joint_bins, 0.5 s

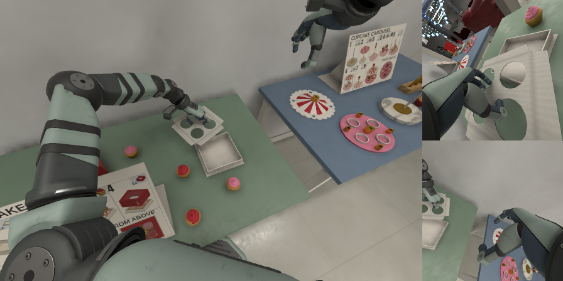R joints 159 15 43 86 41 -40 -21, 528 -84 453, -4 9 -100, 97 23 -2, 80, tips 13 5 94, 12 73 96, 4 123 91, -14 117 87. L joints 109 32 36 73 10 -43 -101, 574 190 95, 1 -1 -100, -19 98 -1, 26, tips 13 -13 91, 13 -66 92, 5 -38 52, -9 -36 47. Torso joints 784. Base. Head 14 55. Camera 125 19 656, 56 14 -82, 24 -97 0

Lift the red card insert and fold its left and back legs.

88 145 128 171 92 189 129 253 128 128 128 128 128 128 128 128 128 128 128 128 130 101 116 123 114 90 94 35 127 128 128 128 128 128 128 128 128 128 128 128 128 128 128 128 128 128
